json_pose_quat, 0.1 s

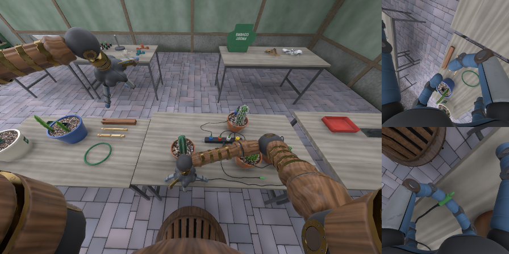R 366 46 21, 0 1 -100, 100 2 0, 8, tips 0 -14 161, 127 0 170, 0 13 161, -134 0 166. L 697 374 519, 57 12 -82, -30 -89 -34, 25, tips 0 22 163, 144 0 159, 0 -23 163, -140 0 163. Base. Camera 113 5 888, 63 2 -77, 3 -100 0
{"right": {"position": [0.366, 0.046, 0.021], "rotation": [0.002, -0.701, -0.713, -0.003], "gripper": 0.008, "thumb": [0.000, -0.014, 0.161], "index": [0.127, 0.000, 0.170], "middle": [0.000, 0.013, 0.161], "ring": [-0.134, 0.000, 0.166]}, "left": {"position": [0.697, 0.374, 0.519], "rotation": [0.124, -0.932, 0.198, -0.278], "gripper": 0.025, "thumb": [0.000, 0.022, 0.163], "index": [0.144, 0.000, 0.159], "middle": [0.000, -0.023, 0.163], "ring": [-0.140, 0.000, 0.163]}, "base": [0.000, 0.000, 0.000]}

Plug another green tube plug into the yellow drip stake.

{"right": {"position": [0.367, 0.045, 0.068], "rotation": [0.001, -0.702, -0.713, -0.002], "gripper": 0.000, "thumb": [0.000, -0.008, 0.157], "index": [0.122, 0.000, 0.173], "middle": [0.000, 0.003, 0.154], "ring": [-0.126, 0.000, 0.171]}, "left": {"gripper": 0.026, "index": [0.146, 0.000, 0.157], "ring": [-0.145, 0.000, 0.158]}}
